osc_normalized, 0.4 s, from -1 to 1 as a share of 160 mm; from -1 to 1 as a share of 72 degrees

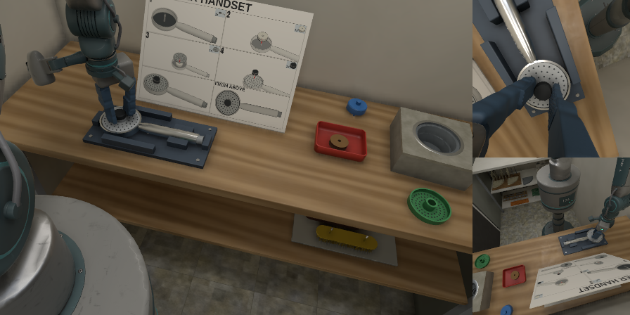R 511 6 52, -1 0 -100, -61 79 0, 28. Base. Camera -133 -234 642, 67 -7 -74, -1 -100 9

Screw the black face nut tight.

[0.072, 0.010, -0.001, 0.000, 0.000, -0.708, 0.59, 0.000, 0.000, 0.000]
